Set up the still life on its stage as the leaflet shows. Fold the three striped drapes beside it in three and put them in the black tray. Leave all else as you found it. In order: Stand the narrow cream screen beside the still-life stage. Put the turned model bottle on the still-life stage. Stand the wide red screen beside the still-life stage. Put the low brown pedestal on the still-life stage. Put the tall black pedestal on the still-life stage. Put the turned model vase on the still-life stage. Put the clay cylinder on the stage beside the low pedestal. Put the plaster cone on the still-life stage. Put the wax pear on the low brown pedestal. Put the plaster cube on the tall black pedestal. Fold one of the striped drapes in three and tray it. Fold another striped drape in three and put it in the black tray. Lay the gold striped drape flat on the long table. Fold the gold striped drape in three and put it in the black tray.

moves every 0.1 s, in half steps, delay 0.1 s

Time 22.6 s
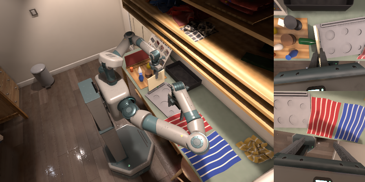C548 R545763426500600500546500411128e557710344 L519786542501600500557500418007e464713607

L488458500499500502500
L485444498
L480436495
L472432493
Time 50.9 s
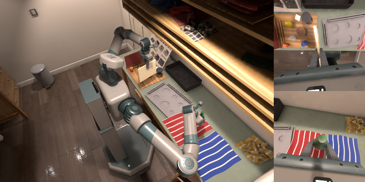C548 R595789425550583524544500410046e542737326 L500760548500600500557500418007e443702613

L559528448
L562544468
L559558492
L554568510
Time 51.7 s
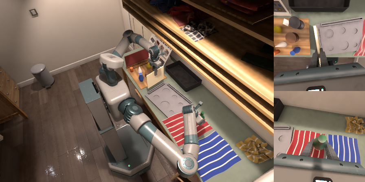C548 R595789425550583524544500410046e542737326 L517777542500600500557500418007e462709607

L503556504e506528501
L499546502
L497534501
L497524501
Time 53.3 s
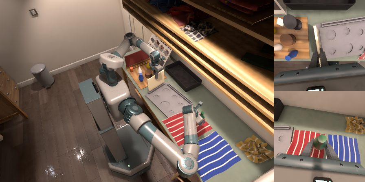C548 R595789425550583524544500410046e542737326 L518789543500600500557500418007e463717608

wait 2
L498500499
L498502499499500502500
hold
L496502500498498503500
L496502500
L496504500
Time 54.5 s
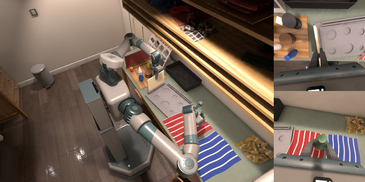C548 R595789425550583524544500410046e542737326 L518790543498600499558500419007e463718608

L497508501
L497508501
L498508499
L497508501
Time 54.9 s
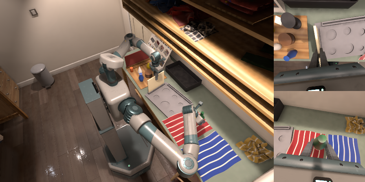C548 R595789425550583524544500410046e542737326 L518792543499600499558500419007e463719608

L497508501
L499506502
L497506501
L497506501
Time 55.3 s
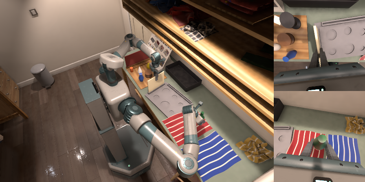C548 R595789425550583524544500410046e542737326 L518793543499600499558500419007e464720608

L497508501
L497508501
L497508501
L497506501
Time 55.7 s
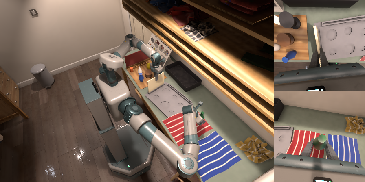C548 R595789425550583524544500410046e542737326 L518794543499600499558500418007e464720608

L497506501
L497506501
L497508501
L497506501
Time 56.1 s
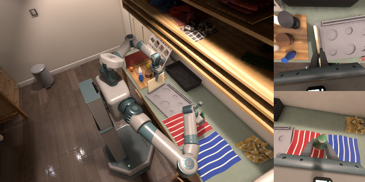C548 R595789425550583524544500410046e542737326 L518796543499600499558500418007e464721608

hold
hold
L497498501
hold
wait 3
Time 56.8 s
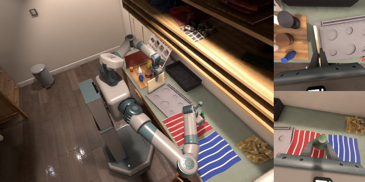C548 R595789425550583524544500410046e542737326 L518796543499600499558500419007e464721608

hold
L497498501500500500527
hold
hold
hold
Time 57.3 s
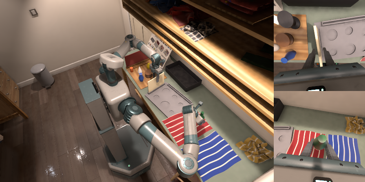C548 R595789425550583524544500410046e542737326 L518796543498600499558500419034e464721608

L497500501
hold
hold
hold
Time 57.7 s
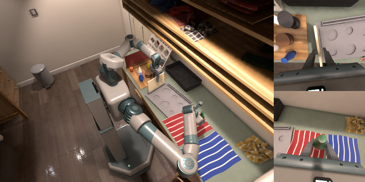C548 R595789425550583524544500410046e542737326 L518796543498600499558500419034e464721608

L497492501
L497484501
L497470501
L496458500
L494444499
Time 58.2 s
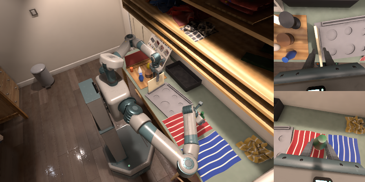C548 R595789425550583524544500410046e542737326 L518793543499600499558500419034e464720608

L494430499501502498500
L493414501
L488406509
L473414531501502498500
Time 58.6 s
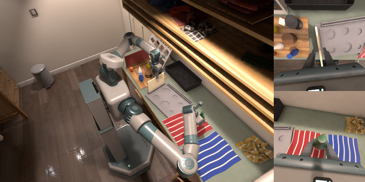C548 R595789425550583524544500410046e542737326 L517781543499600499557500418034e462713608

L460432558
L448456581500504500500e408486533
L440474595500504500500
L437484600500506500500
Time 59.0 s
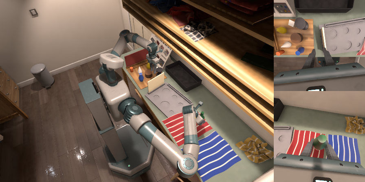C548 R595789425550583525544500410046e542737326 L512773552500600500556500417034e454710611

L436488602
L437490604502504501500
L437492604502504501500
L438494605502504501500
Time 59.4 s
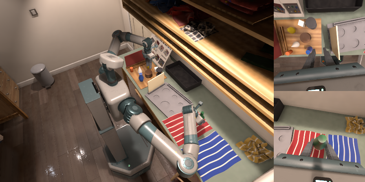C548 R595789425550583525544500410046e542737326 L503771568500600499554499416034e436712616

L439494604502504501500
L443496606502504501500
L445496607502504501500e411518503
L446500608502504501500e416512499
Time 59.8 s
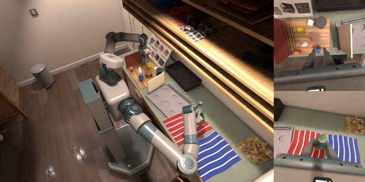C548 R595789425550583524544500410046e542737326 L494770584500600500552500415034e419716619

L448502608502504501500
L453504609500506500500
L454506610
L456508611500504500500
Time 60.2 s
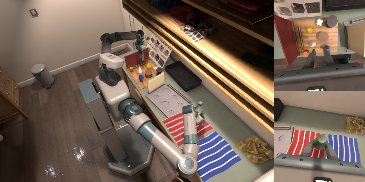C548 R595789425550583524544500410046e542737326 L486771601500600499550499413034e406718618

L455510612503504499500
L456510611503504499500
L456510611503504499500
L458510612502504501500
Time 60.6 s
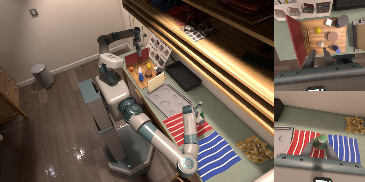C548 R595789425550583524544500410046e542737326 L480772619500600499548499412034e397721618

L458510612502504501500
L458510612502504501500
L460512608503504499500
L466530600503504499500e498502499
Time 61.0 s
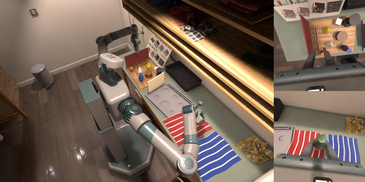C548 R595789425550583524544500410046e542737326 L474774636500600499546499411034e393723617

L477552586503504499500
L491576561
L500590537
L505592516
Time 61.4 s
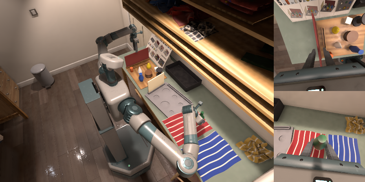C548 R595789425550583524544500410046e542737326 L470782649500600499544499410034e392724617

L504586505
L503572499
L501560498
L501544498
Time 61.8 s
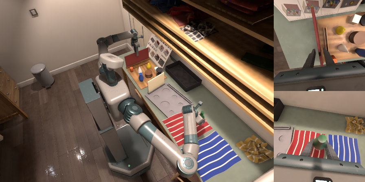C548 R595789425550583524544500410046e542737326 L471796651500600500544500410034e393727617

L499532497
hold
hold
L498500499
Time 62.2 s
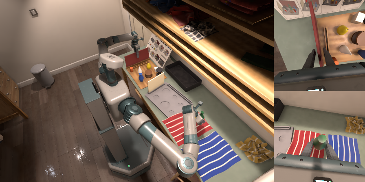C548 R595789425550583524544500410046e542737326 L471801651500600500544500410034e393728617

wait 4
L502496497
hold
hold
hold
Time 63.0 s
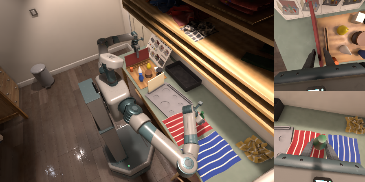C548 R595789425550583524544500410046e542737326 L472801651500600500544500410034e393728617

hold
L498498499500500500466
hold
hold
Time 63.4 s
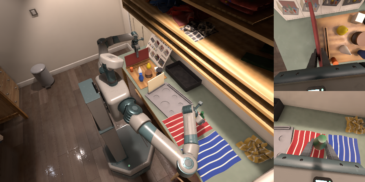C548 R595789425550583524544500410046e542737326 L472801651500600500544500410007e393728617

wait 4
L499496497
L499492497
L499488497
L498484499
L498480499
L498480499
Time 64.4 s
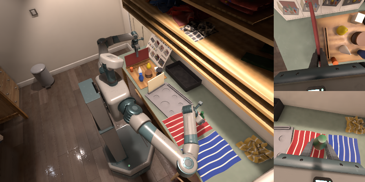C548 R595789425550583524544500410046e542737326 L472800651500600500544500410007e393728617

L499480497
L499480497
L499480497
L499480497
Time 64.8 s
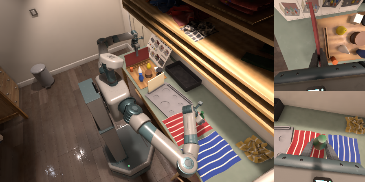C548 R595789425550583524544500410046e542737326 L472798651500600500544500410007e393728617

L498480499
L498480499
L498480499
L499482497
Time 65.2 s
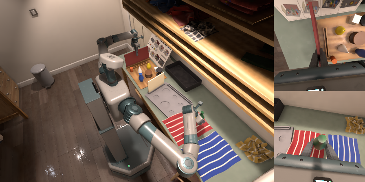C548 R595789425550583524544500410046e542737326 L472795651500600500544500410007e393727617

L499484497
L499486497
L498490499
hold
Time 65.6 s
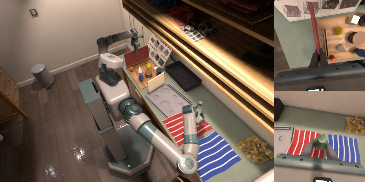C548 R595789425550583524544500410046e542737326 L472793651500600500544500410007e393727617

hold
hold
L494488494
L487478490
L478460483
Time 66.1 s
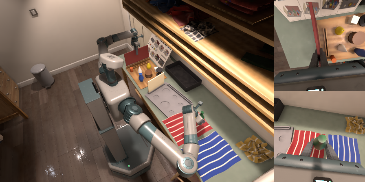C548 R595789425550583524544500410046e542737326 L472793651500600500544500410007e393727617

L469444478
L459426470
L452412466
L450404458
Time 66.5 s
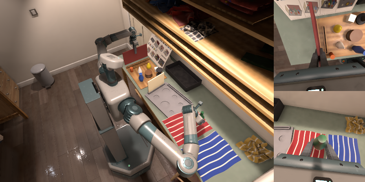C548 R595789425550583524544500410046e542737326 L468785648500600500544500410007e389726616

L454398456
L464396450
L476394445e493482496
L486394439e504478500
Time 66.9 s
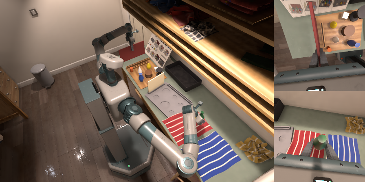C548 R595789425550583524544500410046e542737326 L461771642500600500544500410007e383725614

L495398435e512474502
L504410431499502502500e520474505
L513424427e527470506
L523440419499504502500e527468506
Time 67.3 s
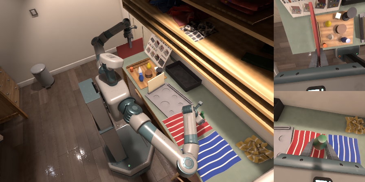C548 R595789425550583524544500410046e542737326 L459755632500600500544500410007e383721614

L530454409500504500500e531468506
L539468398500506500500e533470507
L545482392498506499500e537472507
L550492391498508499500
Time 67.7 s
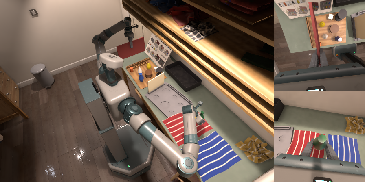C548 R595789425550583524544500410046e542737326 L464747617500600501542501409007e389716615

L550496391
L552498392497508501500
L551498389
L553498390498508499500
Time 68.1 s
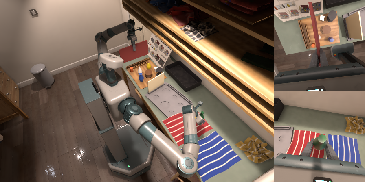C548 R595789425550583524544500410046e542737326 L471746603500600501539501408007e394712616

L553498390498506499500
L553498390498508499500e580458501
L551498389498508499500
L551498389498508499500
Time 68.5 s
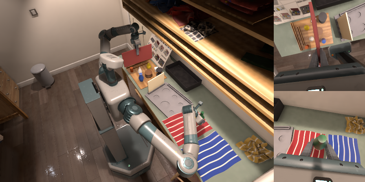C548 R595789425550583524544500410046e542737326 L481746584500600501535501406007e409705617

L551498389498506499500
L552498392498506499500
L552498392498506499500
L552498392498508499500e606454475
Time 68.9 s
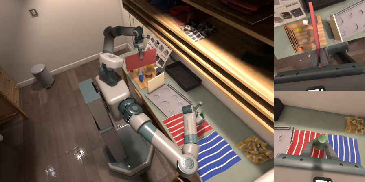C548 R595789425550583524544500410046e542737326 L488746569500600501532501405007e420700616

L550498391e609454470
L549498397498508499500e605456465
L544498405e596464464
L536498424498506499500e579474469
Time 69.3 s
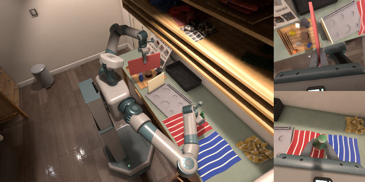C548 R595789425550583524544500410046e542737326 L496746552500600501529501404007e437693611

L525498443e558480475
L514498462
hold
hold
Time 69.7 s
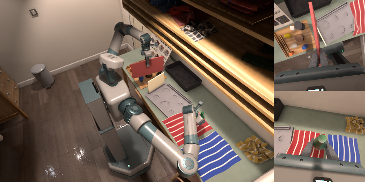C548 R595789425550583524544500410046e542737326 L501746542500600500526500404007e447689607

L498498499
hold
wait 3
L496498503
hold
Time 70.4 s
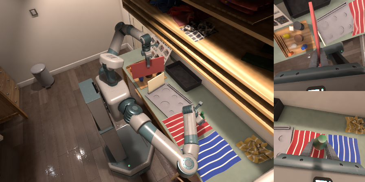C548 R595789425550583524544500410046e542737326 L501747541500600500526500404007e448688606

hold
hold
hold
L500498491
L507498479500502500500
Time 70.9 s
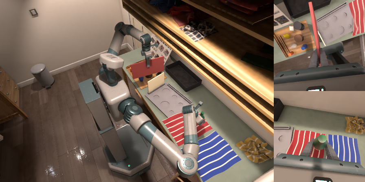C548 R595789425550583524544500410046e542737326 L501747541500600500526500404007e448689606

L515498460
L525498443500504500500
L536500424500506500500
L542502409500508500500
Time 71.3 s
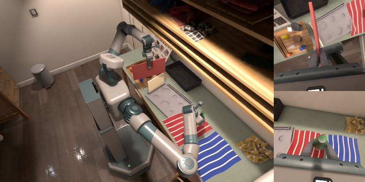C548 R595789425550583524544500410046e542737326 L504747535500600500525500403007e453687604

L550508399500514500500
L552514399498518499500
L553528406498526499500e598500436
L553538415498532499500
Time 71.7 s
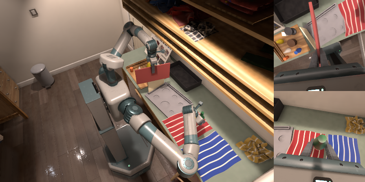C548 R595789425550583524544500410046e542737326 L513749518499600500516500401007e472684592

L549548429498538499500
L545552440499542497500
L540554449499542497500
L538554453499542497500
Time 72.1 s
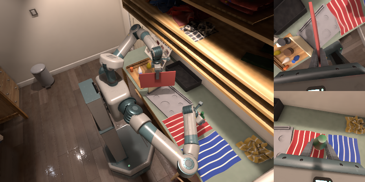C548 R595789425550583524544500410046e542737326 L521757507500600500495500400007e485688584

L539554455500542500500
L541552456500542500500
L543550460500542500500
L545548465500542500500
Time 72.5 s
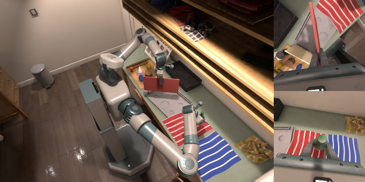C548 R595789425550583524544500410046e542737326 L527765501499600500475500403007e492693579

L546546471499542497500
L549544477499540497500
L551542478499540497500
L552540481500540500500
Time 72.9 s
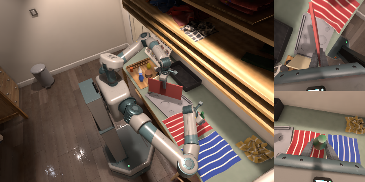C548 R595789425550583524544500410046e542737326 L535772496500600500454500411007e499701574

L554538482500542500500
L555538487500542500500
L564538501499542497500e523532476
L572536520499538497500e518536485
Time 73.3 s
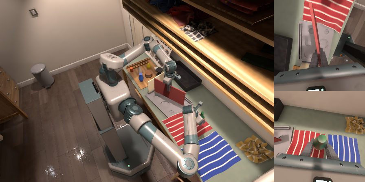C548 R595789425550583524544500410046e542737326 L544779493499600500435499424007e504707569

L577528546499532497500e508530498
L580520566499524497500e500526509
L577512583501518498500
L574510588501512498500
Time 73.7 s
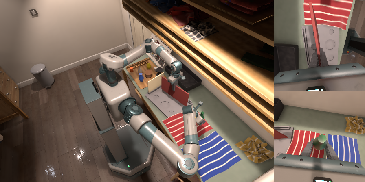C548 R595789425550583524544500410046e542737326 L556784500499600500423499437007e506712568

L573508591501510498500
L568510591501510498500
L552522582
L532536569
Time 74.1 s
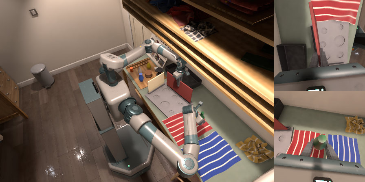C548 R595789425550583524544500410046e542737326 L568786514499600500419499442007e505715571

L512540548501502498500
L503534531
L497520517
hold
